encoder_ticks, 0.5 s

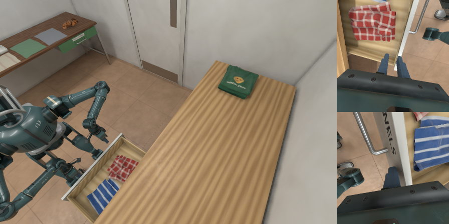R joints 72 24 -103 120 44 -85 13, 369 -41 734, 37 1 -93, 93 0 37, 0. L joints 102 62 -99 124 87 -84 -28, 407 241 897, 18 -1 -98, -98 0 -18, 22. Torso joints 298. Base. Camera 1070 137 1902, -35 46 -82, 82 56 -4
2870,2319,875,3413,2550,1078,2190,0,3213,2759,926,3457,3043,1096,1725,22,298,0,0,2048

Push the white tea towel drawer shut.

2877,2319,868,3351,2473,1115,2170,0,3212,2758,926,3455,3043,1097,1724,23,298,0,0,2048
